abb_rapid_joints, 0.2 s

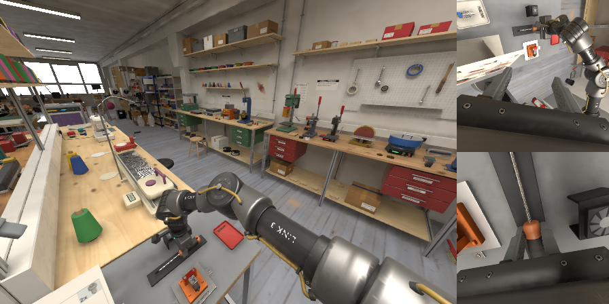R joints 89 -12 -128 50 -59 22 -133, 602 -8 24, 0 0 -100, 93 37 0, 26. L joints 126 64 -84 123 -72 36 -8, 429 264 431, 20 -55 -81, 0 -83 56, 70. Torso joints 842. Base. Camera 136 -33 673, 85 -33 -40, -36 -93 0
T_ROB_R: MoveAbsJ [89.2,-12.2,-127.6,50.5,-59.1,21.9,-132.9], vmax, fine, tool0;
T_ROB_R: g_MoveTo 26.5;
T_ROB_L: MoveAbsJ [125.9,63.6,-83.9,123.1,-72.3,36.3,-8.1], vmax, fine, tool0;
T_ROB_L: g_MoveTo 70.0;
Set_torso [842.3];
Set_base [0.0,0.0,0.0];

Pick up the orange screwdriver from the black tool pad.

T_ROB_R: MoveAbsJ [89.3,-12.1,-127.4,50.8,-59.1,21.8,-132.8], vmax, fine, tool0;
T_ROB_R: g_MoveTo 0.3;
